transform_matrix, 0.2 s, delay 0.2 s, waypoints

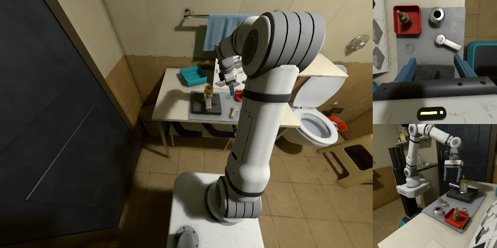R 601 -58 173, 4 -40 -92, -100 -9 -1, 80. Base. Camera -3 155 622, 59 4 -80, 7 -100 0
matrix: 0.078 -0.996 0.043 0.601 -0.914 -0.089 -0.396 -0.058 0.399 -0.008 -0.917 0.173; gripper: 0.080
base: 0.000 0.000 0.000

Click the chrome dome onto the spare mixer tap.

matrix: 0.181 -0.977 0.115 0.596 -0.852 -0.214 -0.478 -0.088 0.492 -0.012 -0.871 0.158
